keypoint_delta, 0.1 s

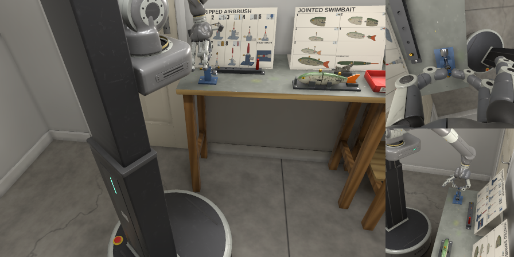R 30 541 1205, 12 98 -17, -36 -11 -92, 6, tips 0 -16 158, 30 108 170, 0 13 160, -30 107 169. Base. Camera 1471, -4 62 79, 100 7 0

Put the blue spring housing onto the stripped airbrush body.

R502504501497499495502501506t500502500i500500500m500497499r500500500 B500500500
